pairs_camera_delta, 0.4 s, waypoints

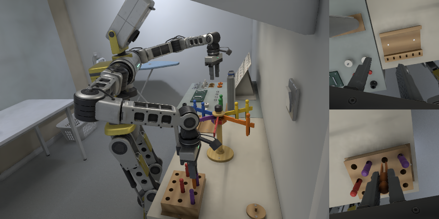R 98 214 710, 14 91 40, -31 42 -85, 14. L 285 -190 1195, 14 91 40, -67 38 -63, 45. Base. Camera 628, -13 -91 -40

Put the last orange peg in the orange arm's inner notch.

R: position x=+14 y=-101 z=-16 rotation rx=+1.2 ry=+6.2 rz=+3.0 grip=-14 | base forward=+0 left=+0 turn_left=+0.0
